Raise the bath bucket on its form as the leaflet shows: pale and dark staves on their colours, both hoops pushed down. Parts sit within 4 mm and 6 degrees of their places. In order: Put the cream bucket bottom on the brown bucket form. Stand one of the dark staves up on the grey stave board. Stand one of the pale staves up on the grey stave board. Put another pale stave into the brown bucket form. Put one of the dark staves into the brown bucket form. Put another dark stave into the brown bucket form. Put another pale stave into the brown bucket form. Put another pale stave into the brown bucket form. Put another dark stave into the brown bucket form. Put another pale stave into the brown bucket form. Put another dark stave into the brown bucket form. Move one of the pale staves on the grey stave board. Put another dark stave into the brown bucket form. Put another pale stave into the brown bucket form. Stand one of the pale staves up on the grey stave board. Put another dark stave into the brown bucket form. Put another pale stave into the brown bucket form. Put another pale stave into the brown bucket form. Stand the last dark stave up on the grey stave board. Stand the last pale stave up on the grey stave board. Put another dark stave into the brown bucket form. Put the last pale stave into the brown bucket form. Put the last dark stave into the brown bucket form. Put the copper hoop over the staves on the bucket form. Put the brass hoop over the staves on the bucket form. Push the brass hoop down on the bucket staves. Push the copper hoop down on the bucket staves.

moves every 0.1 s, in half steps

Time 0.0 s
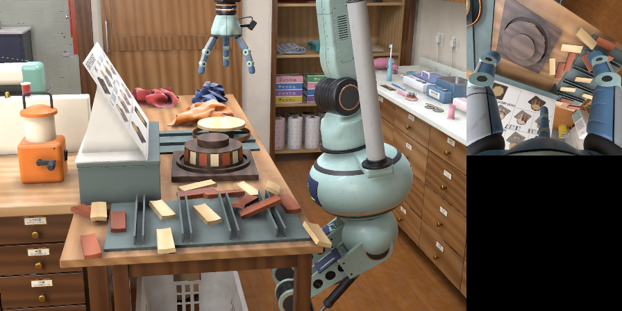C518 R494573698501600500503500400142t500418647i571541647m429541647e572508736

hold
Rt500498499i502501499m498501499
Rt500490495i509505495m491505495
Rt500481488i517510489m483510489
Rt500477483i521512484m479512484
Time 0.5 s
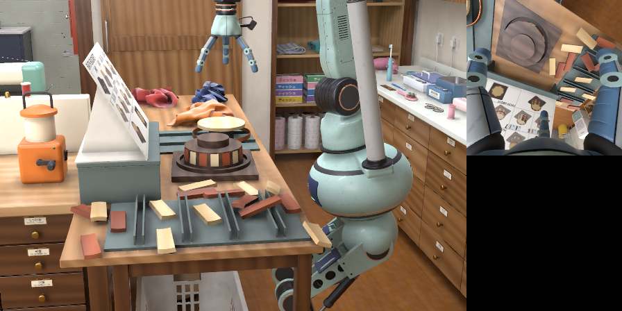C518 R494573698501600500503500400142t500404639i582547640m418547640e572508736

Rt500481485i517510486m483510486
Rt500491491
hold
hold
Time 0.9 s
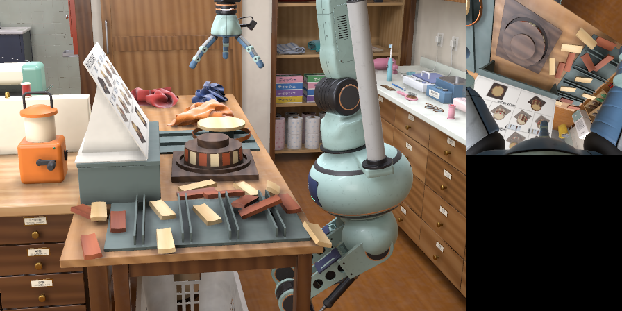C518 R494573698501600500503500400142t500392627i595555629m405555629e572508736

R501502504500502500500t500501501i499500501m501500501
R498514523500508500500t500502502i497498503m503498503
R497528547500518500500t500509506i489494509m511494509
R495544576500528500500t500503502i497498502m503498502
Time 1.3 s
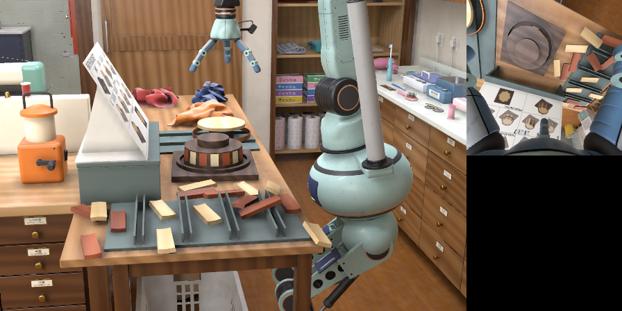C518 R494578705501600500494500400142t500397631i589552634m411552634e574508736

R494556595500534500500t500510506i487493509m513493509
R494560603500538500500t500497499i503502497m497502497
R494560603502540502500t500497498
R492560605502540502500
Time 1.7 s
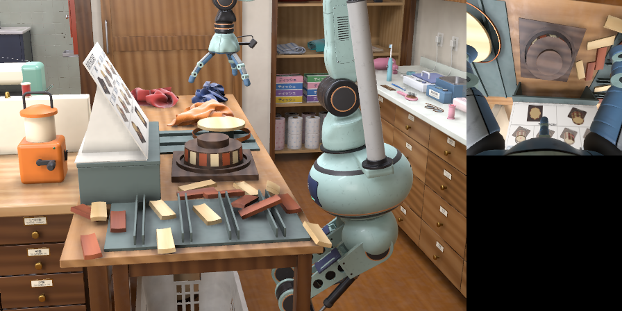C518 R493591727501600499466499406142t500396631i590552633m410552633e577507734

R494560603502538500500
R494560603502538500500
R492560604504538501500
R492560604504538501500
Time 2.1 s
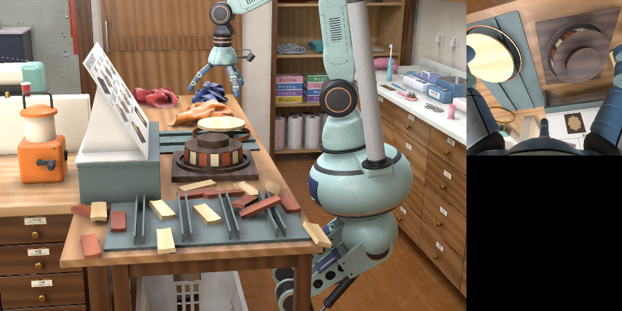C518 R491604749500600499441499419142t500395630i591553632m409553632e571508732

R494560603502538500500
R494560603502538500500
R492562605502538502500
R492562605502538502500
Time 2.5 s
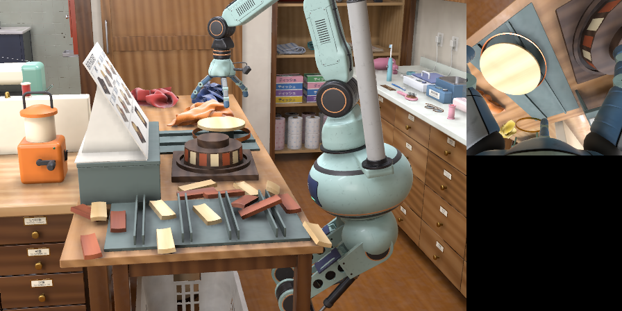C518 R490617772500600498420499440142t500395630i591553632m409553632e559510736

R492562605504538499500
R492560604504538499500
R492558595502536502500
R495546566502526502500
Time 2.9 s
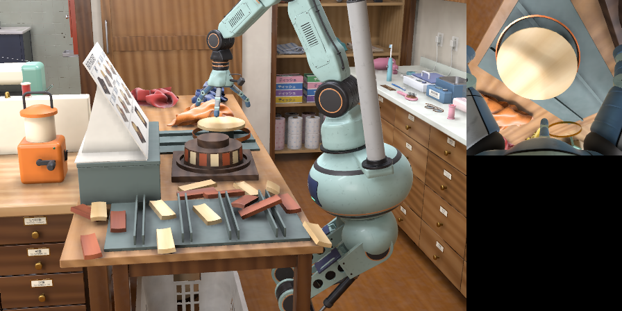C518 R489630794500600499407500464142t500395630i591553632m409553632e544517749

R497532537502514500500
R499520515
R499512504
hold
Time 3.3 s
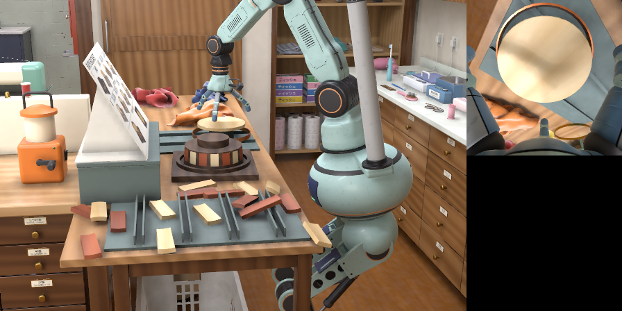C518 R489633796501600500406500466142t500395630i591553632m409553632e542518751

hold
hold
R502508498
R502518498
R502524498
